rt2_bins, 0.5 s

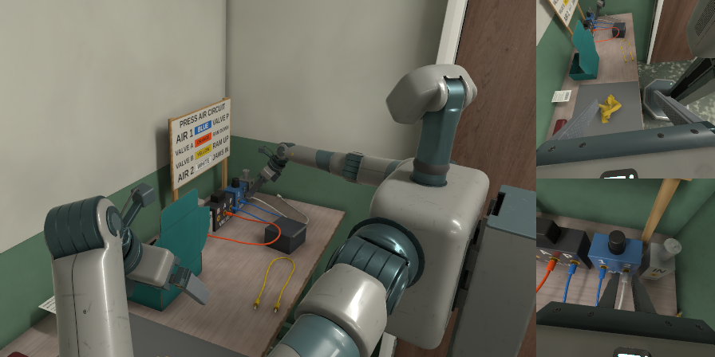R 849 -574 872, 56 10 -82, 19 -98 1, 28. L 368 386 1185, 16 -62 -77, -97 -26 0, 128. Base. Camera -88 813 1649, 48 -78 -39, -84 -54 5

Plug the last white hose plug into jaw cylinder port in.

0 97 103 166 129 120 68 193 128 128 128 128 128 128 0 128 128 128
